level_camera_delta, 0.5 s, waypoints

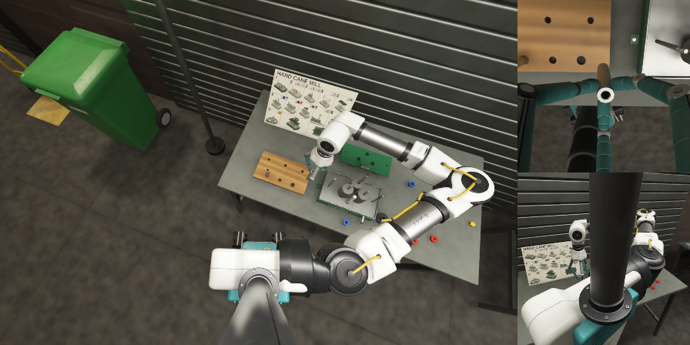R 228 918 357, 0 100 0, 63 1 -78, 13, tips 0 -11 199, 12 7 199, -12 7 199. Base. Camera 1146, 0 93 36, 100 0 0

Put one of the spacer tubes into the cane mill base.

R602443482499500500487t500514495i479487491m521490492 B500500500
